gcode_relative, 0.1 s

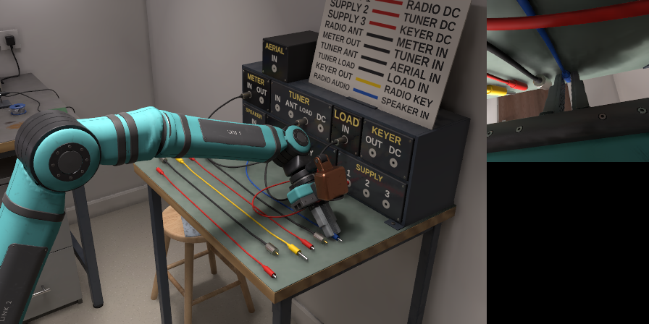R 848 -273 16, -11 -72 -69, 99 -16 0, 11. Camera 15 -841 688, 62 64 -45, 72 -70 -1

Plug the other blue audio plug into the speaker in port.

G91 G1 X-0.1 Y-0.4 Z1.4 A0.0 B0.0 C0.0 S0.0
